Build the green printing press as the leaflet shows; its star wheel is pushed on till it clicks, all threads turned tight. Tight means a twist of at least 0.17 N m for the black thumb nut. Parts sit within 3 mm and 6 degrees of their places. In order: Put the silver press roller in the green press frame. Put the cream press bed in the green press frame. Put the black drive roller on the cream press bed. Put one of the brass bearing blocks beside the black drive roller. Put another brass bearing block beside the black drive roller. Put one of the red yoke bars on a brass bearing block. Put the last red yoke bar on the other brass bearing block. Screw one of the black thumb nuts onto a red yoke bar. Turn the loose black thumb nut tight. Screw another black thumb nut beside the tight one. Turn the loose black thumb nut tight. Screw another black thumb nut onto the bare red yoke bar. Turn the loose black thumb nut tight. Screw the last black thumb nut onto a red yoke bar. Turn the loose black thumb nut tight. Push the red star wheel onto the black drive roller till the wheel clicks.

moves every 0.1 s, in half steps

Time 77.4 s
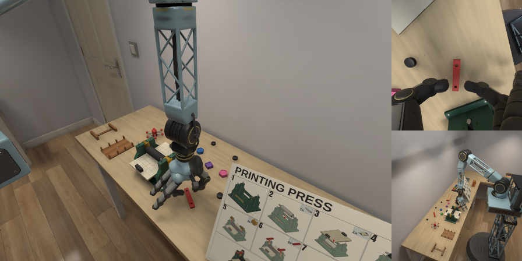C535 R490652368500600500405500469030t500472658i530624657m500525660r470625657e482468365

R500514500500500500500
R500528500
R499534499
R500528500t500501500m500498500
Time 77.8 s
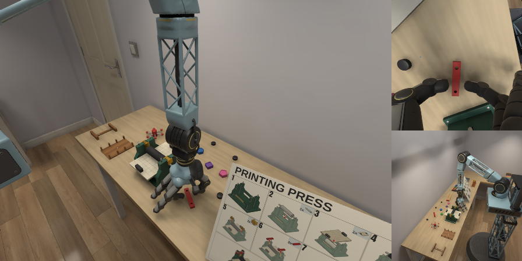C535 R490657368500600500405500469030t500472658i530624657m500525660r470625657e483472367

R500520500t500505500m500495500
R500510500
Rm500495500
Rt500503500m500495500
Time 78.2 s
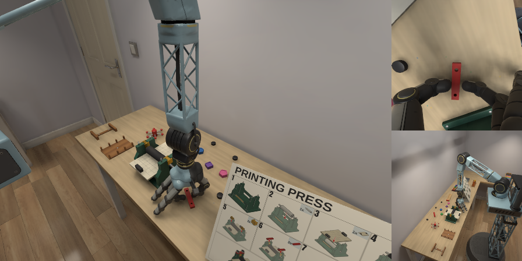C535 R490660368500600500405500469021t500476658i530624657m500520660r470625657e483475368

R500500500t500503500m500495500
Rt500503500m500495500
Rt500504500m500495500
Rt500504500m500495500
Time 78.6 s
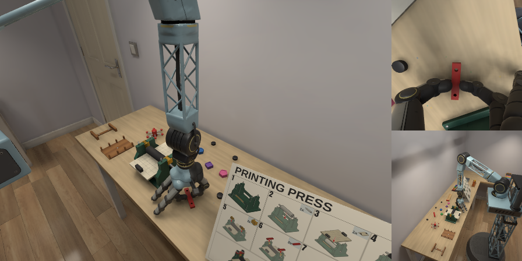C535 R490660368500600500405500469012t500479658i530624657m500515660r470625657e483475368

Rt500504500m500495500
Rt500501498m500497498r500498501
Rt500502498i500497503m500495497r500495504
Ri500495504r500493506
Rt500504499i500494505m500494498r500494505
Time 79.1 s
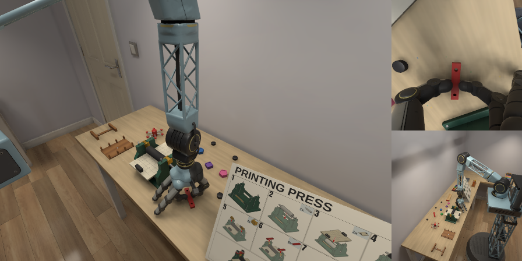C535 R490660368500600500405500469011t500479658i530622660m500513660r470621660e483475368

Ri500495504r500493505
Ri500494505r500493505
Rt500504498i500494504m500494497r500494505
Rr500494504
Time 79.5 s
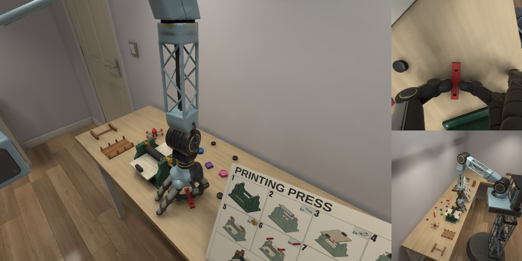C535 R490660368500600500405500469010t500480658i530615665m500513660r470613666e483475368

hold
Ri500494503
Ri500494504m500493497r500495503
hold
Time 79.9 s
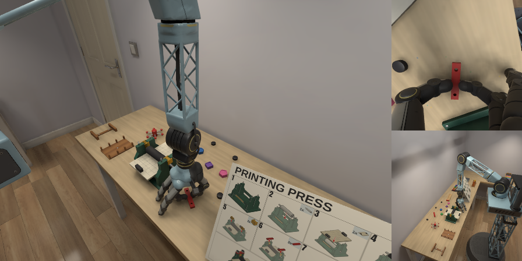C535 R489660368500600500405500469010t500480658i530609668m500513660r470610668e484475367

hold
Ri500496503r500496503
hold
hold
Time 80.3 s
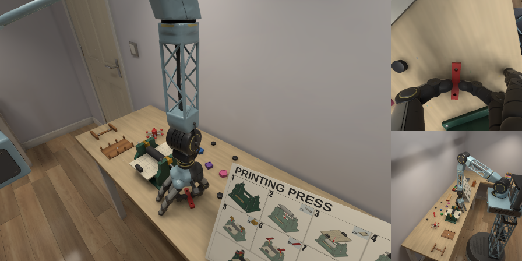C535 R489659368499600500405499469010t500480658i530609669m500513660r470609669e484475367

hold
Ri500498501
hold
hold
R501474501i500497502r500497501
